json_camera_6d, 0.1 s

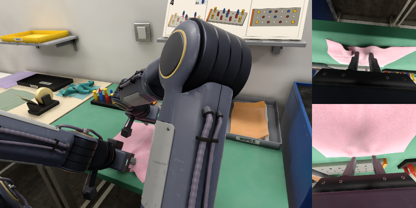R -12 72 717, 30 44 85, -90 -16 40, 42. L -87 170 592, 34 33 88, -90 -16 41, 25. Base. Camera 451, -7 -87 -49
{"right": {"position": [-0.012, 0.072, 0.717], "rotation": [-0.311, 0.885, -0.347, -0.903, -0.161, 0.398], "gripper": 0.042}, "left": {"position": [-0.087, 0.170, 0.592], "rotation": [-0.272, 0.931, -0.241, -0.900, -0.158, 0.406], "gripper": 0.025}, "base": [0.000, 0.000, 0.000]}

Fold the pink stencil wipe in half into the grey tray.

{"right": {"position": [-0.012, 0.072, 0.717], "rotation": [-0.311, 0.885, -0.347, -0.903, -0.161, 0.398], "gripper": 0.042}, "left": {"position": [-0.087, 0.172, 0.593], "rotation": [-0.274, 0.931, -0.243, -0.900, -0.159, 0.406], "gripper": 0.024}, "base": [0.000, 0.000, 0.000]}
